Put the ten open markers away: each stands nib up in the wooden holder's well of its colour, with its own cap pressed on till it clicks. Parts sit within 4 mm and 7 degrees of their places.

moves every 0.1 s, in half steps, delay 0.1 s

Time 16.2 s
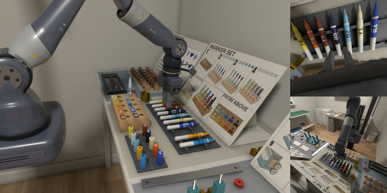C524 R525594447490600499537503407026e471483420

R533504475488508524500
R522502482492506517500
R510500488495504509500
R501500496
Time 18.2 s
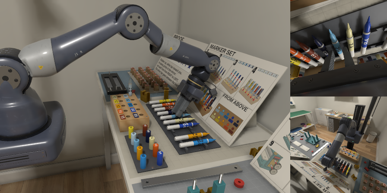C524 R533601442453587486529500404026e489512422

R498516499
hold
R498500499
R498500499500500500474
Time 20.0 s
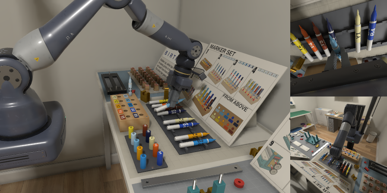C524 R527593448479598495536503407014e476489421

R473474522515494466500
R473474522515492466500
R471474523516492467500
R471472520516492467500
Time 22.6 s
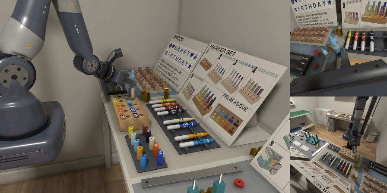C524 R490577463565550557566500425014e442464421

hold
R500508497
R498518496
R498522496
R498522499
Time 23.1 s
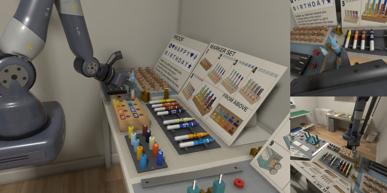C524 R490579463565550557566500425014e445465422

R500532500
R500540500
R500536497
R500528497
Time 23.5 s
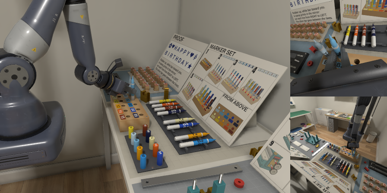C524 R490587463565550557566500425014e451472429

R500516497
R498504499
hold
hold
R498500499499500502512
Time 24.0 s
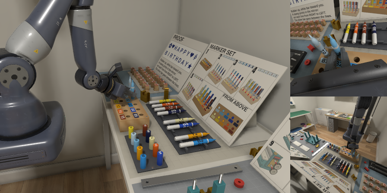C524 R490589463565550557566500425014e455476432

hold
R500500497500500500500
hold
hold
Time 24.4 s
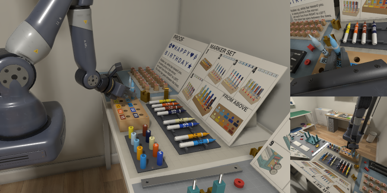C524 R490589463565550557566500425014e455476432

hold
hold
hold
R495492493
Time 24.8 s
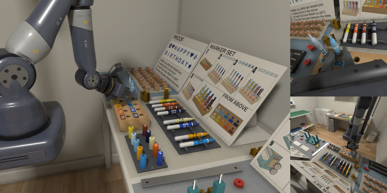C524 R490590463565550557566500425026e455476432

R485478483499500502500
R484476472495502506500
R493486464491506511500
R507500459485510516500
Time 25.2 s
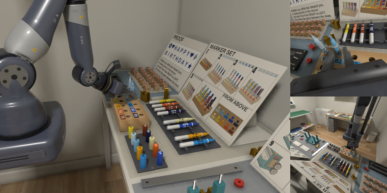C524 R488586460564552556566500425026e451471427

R522506453480514522500
R533510452479514527500
R544510451478516528500
R554508451477516525500
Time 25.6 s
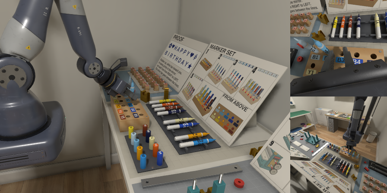C524 R492587451559569542559499419026e446464417

R561506449479516527500
R564506449479514529500
R562506447481512531500
R562508442482512532500
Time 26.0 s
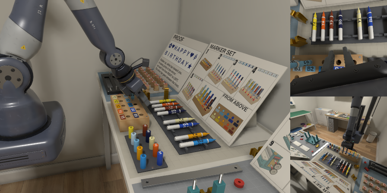C524 R505589441547585524550497413026e446462410

R560510438484512533500
R556512440485512534500
R557510438487510533500
R557508438487510533500
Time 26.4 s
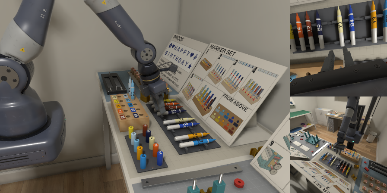C524 R519591429526596510543498410026e456467407

R556508437487510533500
R557508435488510534500
R556508437488510534500
R554506436488508534500
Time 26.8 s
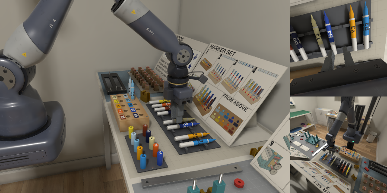C524 R532593415501600500537499407026e470477403

R552506434488508534500
R545506441490508528500
R533504452493508522500
R518502471496504515500
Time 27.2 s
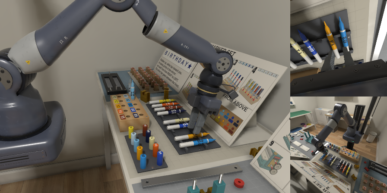C524 R544595402477597492531500405026e485494399

R507500488498502506500
hold
hold
hold
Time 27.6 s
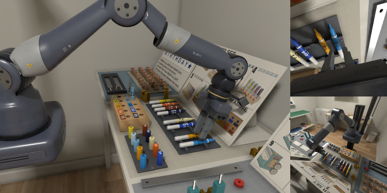C524 R546595398470595491529500404026e489500397

hold
hold
R497498500
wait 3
R500504500499500504500
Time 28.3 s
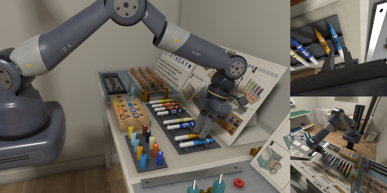C524 R546595398470595491529500404026e489500398

R500510500497500510500
R498516499493500518500
R498520499493500522500
R498518499494500521500
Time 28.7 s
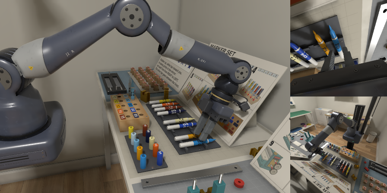C524 R546598398461591488529499404026e492506398

R496514499498500516500
R496518499498500509500
R497526498
R498518499
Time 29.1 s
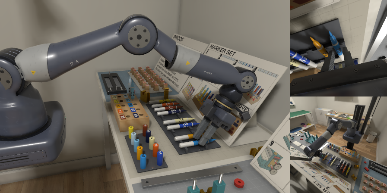C524 R546602398452587485530500404026e496518399

hold
hold
R498498499500500500474
hold
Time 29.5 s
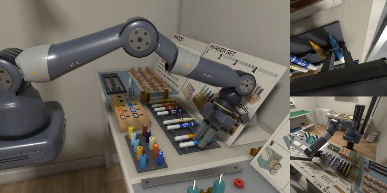C524 R546604398452587485530500404024e497520399

hold
hold
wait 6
R497480500501500498500
R496464505501500496500
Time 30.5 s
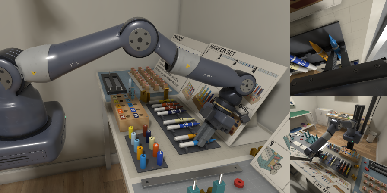C524 R546604398452587485529500404014e497520399

R491462518503498487500
R484470533507496478500
R477470545511494470500
R470472550512494466500
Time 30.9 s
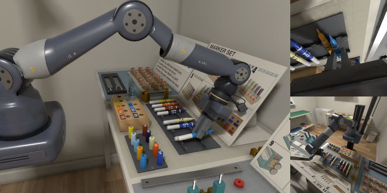C524 R544597402461591487531500405014e492506401

R464474551512494466500
R464476551513494464500
R464476548513494464500
R463474550512494466500
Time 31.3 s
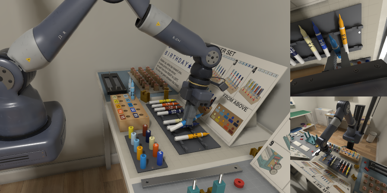C524 R538592413486599495535500406014e478485404

R461474548512494466500
R461474548513494464500
R460474547513494464500
R458474546513494464500
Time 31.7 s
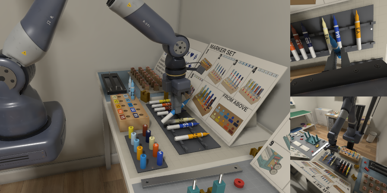C524 R529586424513599504539499408014e462471405

R458472546515494466500
R458470543515494466500
R458470543515492466500
R456472542516492467500
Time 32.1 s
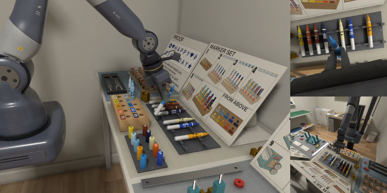C524 R520581434538591515542497409014e447462406

R453476542518492468500
R453482539518490468500
R450490540518488468500
R446494542519488469500
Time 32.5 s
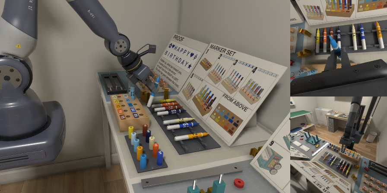C524 R510576442557577528547497412014e438458406

R444500538521486471500
R444504532521486473500
R453506524519488479500
R465504515512492484500
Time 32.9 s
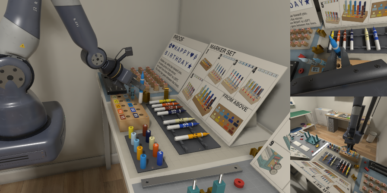C524 R498576450568558544555499416014e440460412

R482502506506496492500
hold
R501498498
hold
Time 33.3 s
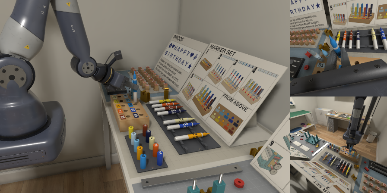C524 R493576452570550550558500419014e444463417

R501500498
R500508497500500503500
R497514498499500504500
R497518498498500503500
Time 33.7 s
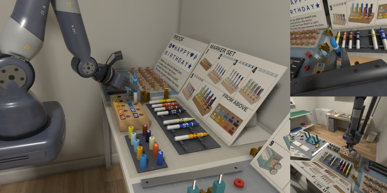C524 R493577452570551550558500419014e445463417

R498522499
R500532497
R498540499
R500538500
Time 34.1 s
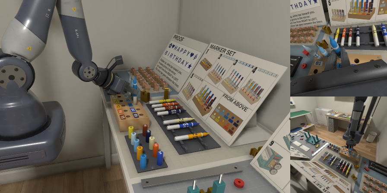C524 R493582452569552550558500419014e450467421

R500530500
R500516497
hold
hold
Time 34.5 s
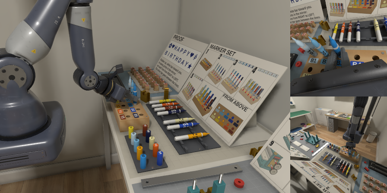C524 R493589452569552549558500419014e457474426

hold
R498498499502500501512
hold
hold
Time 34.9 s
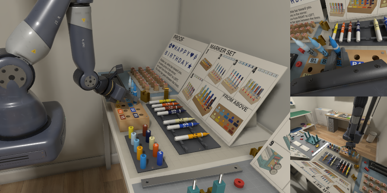C524 R493589452569553550558501419019e457474426

hold
R495494496
R486482489499500502500
R483478479496502505500
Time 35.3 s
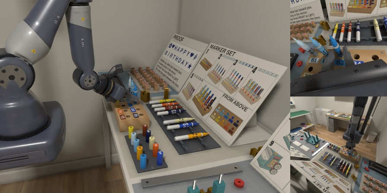C524 R492588451569553550558501419026e457474425

R487486472491504511500
R498496468488506518500
R510504465483510525500
R523506468480512528500
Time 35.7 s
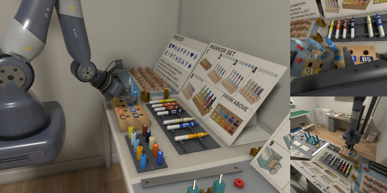C524 R491586445565563543555501416026e449466418

R534504473482512529500
R543502475482512529500
R550504476482510529500
R552506480483510530500
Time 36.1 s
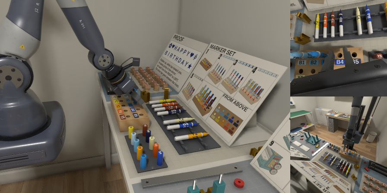C524 R499587440552581528547500412026e442461410

R553508478485510532500
R552510477484510533500
R549512477485508532500
R549514477487506533500
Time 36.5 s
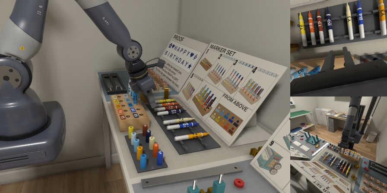C524 R511589436533593514541500409026e448463409

R549514477487506533500
R549512477487508533500
R547512476488508531500
R548510475489508532500
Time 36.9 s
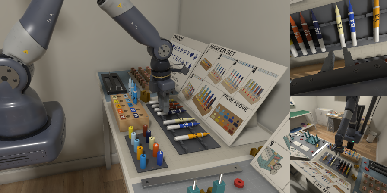C524 R522592432509599504537500407026e460470410

R547510476488506534500
R546508478487506533500
R544508477488506531500
R539506477490506528500
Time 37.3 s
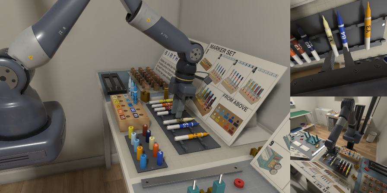C524 R533594427484599495532500405026e475483411

R528504481494504521500
R516502490496502512500
R507500495
hold
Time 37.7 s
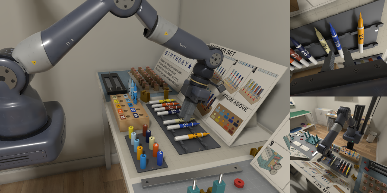C524 R538595424471595491530500405026e485496411

R498498499500502500500
hold
R498498499500500500500
R498502499500500503500
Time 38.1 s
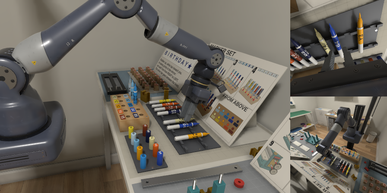C524 R538595424470595491529500404026e485497411

R498506499498500509500
R498514499496500515500
R498518499492500519500
R498518499494500521500
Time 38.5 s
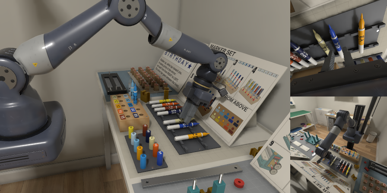C524 R538597424463592489529500404026e488501411

R497516500495502519500
R496516499497502513500
R496524499
R497522498
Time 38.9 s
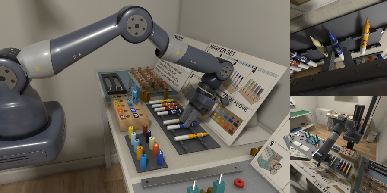C524 R538602424452587486528500404026e492513413

hold
hold
R500498500500500500474
hold
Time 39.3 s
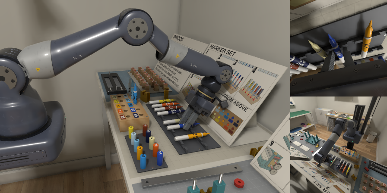C524 R538604424452587486528500404026e493515413

hold
hold
hold
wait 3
R498480499500500497500
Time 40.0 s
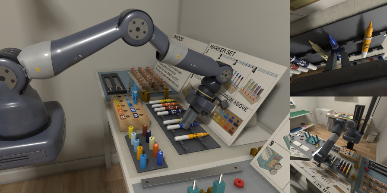C524 R538604424452586486528500404014e493515413

R496462502501498496500
R494460508506498487500
R489470514509498476500
R482476516509496469500
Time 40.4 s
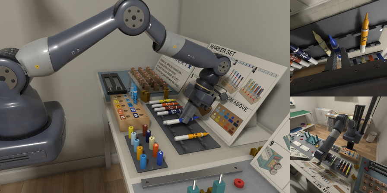C524 R537598425459590488529500404014e490508413

R478480518512496466500
R477478520513496464500
R474476520513496464500
R474476520512496463500
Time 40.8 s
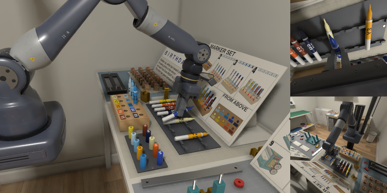C524 R533593430483598495532501405014e479488412

R475474518512496463500
R475474518513496464500
R472474519514496463500
R471472518514494463500
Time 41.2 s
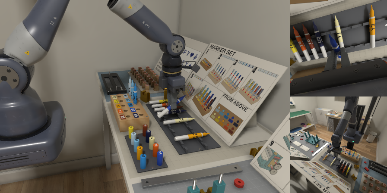C524 R527588434511599505535501406014e464473410

R471470518513494464500
R469470516513496464500
R468472515515496466500
R466472514516496464500
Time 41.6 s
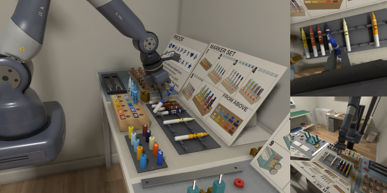C524 R520582438537592516539500408014e450464408

R463474514515494466500
R462478513515494466500
R458484510516494467500
R455490508515494468500
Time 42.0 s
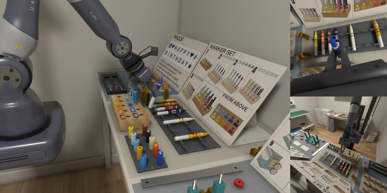C524 R512577440558577527542500409014e440459406

R454494507514494470500
R452498505515492471500
R452502503514492473500
R463502501512494479500
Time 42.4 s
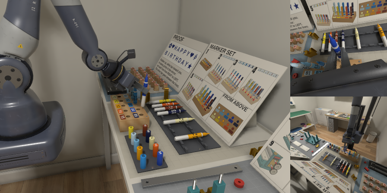C524 R502576441572559538547500412014e440459408

R476502498508496486500
R487500497503498493500
hold
R500498500501500498500
